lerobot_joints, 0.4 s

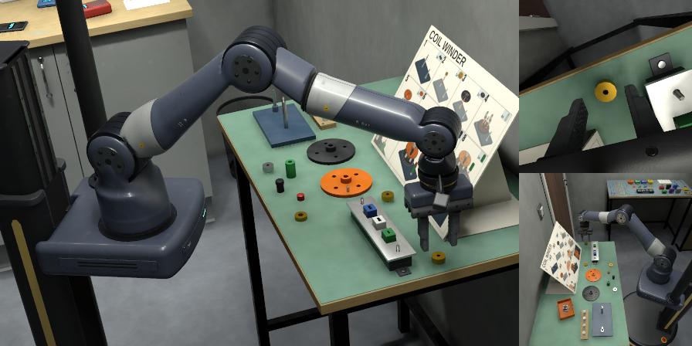R joints 9 61 44 0 74 -120, 676 -95 50, 1 0 -100, -93 -36 0, 42. Torso joints 494. Base. Camera 694 -1389 968, -22 84 -50, 98 19 -10
{"j1.pos": 8.7, "j2.pos": 61.1, "j3.pos": 44.2, "j4.pos": -0.1, "j5.pos": 74.3, "j6.pos": -119.7, "grip.pos": 38, "t1.pos": 493.7, "forward.pos": 0.0, "left.pos": 0.0, "turn_left.pos": 0.0}

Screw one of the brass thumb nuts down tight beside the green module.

{"j1.pos": 8.6, "j2.pos": 62.2, "j3.pos": 45.2, "j4.pos": -0.1, "j5.pos": 72.3, "j6.pos": -119.6, "grip.pos": 31, "t1.pos": 493.6, "forward.pos": -0.1, "left.pos": -0.1, "turn_left.pos": 0.0}
